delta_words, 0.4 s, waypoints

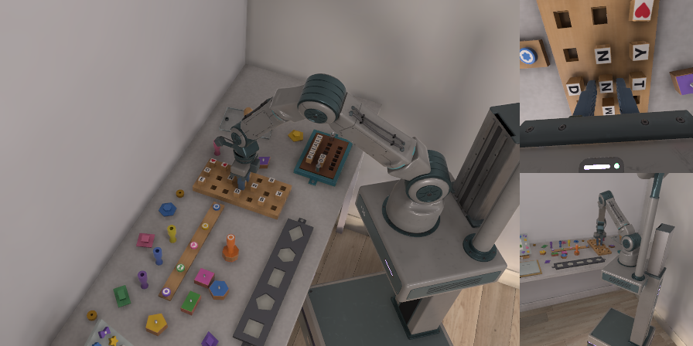R 15 1370 1152, 0 100 1, 37 -1 93, 28. Base. Camera 1413, 4 75 66, 100 -5 0

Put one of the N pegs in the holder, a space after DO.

R right 0 tipaway 0 close 28 B500500500
